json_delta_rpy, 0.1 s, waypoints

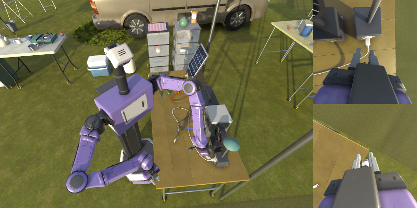R 454 -172 115, 37 -2 -93, -7 -100 -1, 24. L 607 207 88, 39 21 -90, 55 -83 4, 27. Base. Camera 677 -330 1154, -48 45 -75, 72 69 -4

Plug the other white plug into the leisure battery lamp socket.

{"right": {"position": {"x": 0.0, "y": 0.7, "z": -0.2}, "rotation": {"roll": -0.4, "pitch": 0.0, "yaw": 0.5}}, "left": {"position": {"x": -76.1, "y": -8.9, "z": 3.7}, "rotation": {"roll": -6.5, "pitch": -2.3, "yaw": -35.4}, "grip": 0.23}, "base": {"forward": -0.1, "left": 0.0, "turn_left": 0.0}}
